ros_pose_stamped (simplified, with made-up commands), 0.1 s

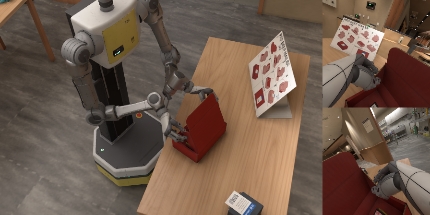R 591 -97 146, 83 33 -46, 37 -93 0, 2, tips 18 46 133, 25 66 135, 6 62 135, -11 46 60. L 603 110 161, 74 -31 -60, -37 -93 2, 1, tips 19 -51 132, 25 -71 135, 7 -66 134, -11 -47 60. Base. Camera 1189 -866 1592, -43 45 -78, 76 64 -5
right_pose: {position: {x: 0.5905, y: -0.0974, z: 0.1456}, orientation: {x: -0.839, y: -0.160, z: -0.511, w: 0.097}}
right_gripper: {position: 0.0018}
right_thumb: {thumb_x: 0.0179, thumb_y: 0.0462, thumb_z: 0.1332}
right_index: {index_x: 0.0250, index_y: 0.0662, index_z: 0.1347}
right_middle: {middle_x: 0.0064, middle_y: 0.0622, middle_z: 0.1347}
right_ring: {ring_x: -0.0107, ring_y: 0.0460, ring_z: 0.0605}
left_pose: {position: {x: 0.6028, y: 0.1100, z: 0.1606}, orientation: {x: 0.880, y: -0.163, z: 0.437, w: 0.094}}
left_gripper: {position: 0.0010}
left_thumb: {thumb_x: 0.0188, thumb_y: -0.0510, thumb_z: 0.1318}
left_index: {index_x: 0.0251, index_y: -0.0707, index_z: 0.1347}
left_middle: {middle_x: 0.0066, middle_y: -0.0658, middle_z: 0.1340}
left_ring: {ring_x: -0.0110, ring_y: -0.0467, ring_z: 0.0602}
base: {forward: 0.0000, left: 0.0000, turn_left: 0.000}

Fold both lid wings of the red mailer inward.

right_pose: {position: {x: 0.5843, y: -0.0957, z: 0.1355}, orientation: {x: -0.827, y: -0.170, z: -0.528, w: 0.096}}
right_gripper: {position: 0.0000}
right_thumb: {thumb_x: 0.0169, thumb_y: 0.0601, thumb_z: 0.1272}
right_index: {index_x: 0.0240, index_y: 0.0585, index_z: 0.1322}
right_middle: {middle_x: 0.0061, middle_y: 0.0527, middle_z: 0.1306}
right_ring: {ring_x: -0.0106, ring_y: 0.0458, ring_z: 0.0607}
left_pose: {position: {x: 0.5950, y: 0.1082, z: 0.1514}, orientation: {x: 0.869, y: -0.173, z: 0.454, w: 0.092}}
left_gripper: {position: 0.0000}
left_thumb: {thumb_x: 0.0158, thumb_y: -0.0619, thumb_z: 0.1268}
left_index: {index_x: 0.0243, index_y: -0.0630, index_z: 0.1326}
left_middle: {middle_x: 0.0064, middle_y: -0.0584, middle_z: 0.1318}
left_ring: {ring_x: -0.0109, ring_y: -0.0461, ring_z: 0.0603}
base: {forward: 0.0000, left: 0.0001, turn_left: 0.000}
